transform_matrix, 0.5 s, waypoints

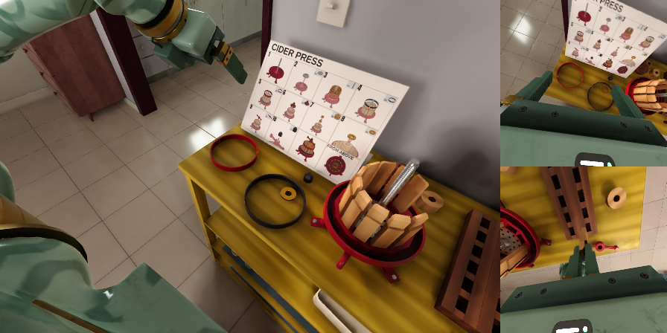R 445 -280 984, 0 1 -100, -17 -99 -1, 7. L 456 328 1131, 63 0 -77, -1 -100 0, 110. Base. Camera 146 43 1331, 55 37 -75, 55 -83 0
right matrix: 0.986 -0.169 -0.001 0.445 -0.168 -0.986 0.011 -0.280 -0.003 -0.011 -1.000 0.984; gripper: 0.007
left matrix: 0.773 -0.005 0.635 0.456 -0.003 -1.000 -0.004 0.328 0.635 0.001 -0.773 1.131; gripper: 0.110
base: 0.000 0.000 0.000

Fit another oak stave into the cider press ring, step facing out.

right matrix: 0.987 -0.159 -0.002 0.487 -0.159 -0.987 0.011 -0.158 -0.004 -0.010 -1.000 1.040; gripper: 0.000
left matrix: 0.773 -0.005 0.634 0.456 -0.003 -1.000 -0.005 0.329 0.634 0.002 -0.773 1.131
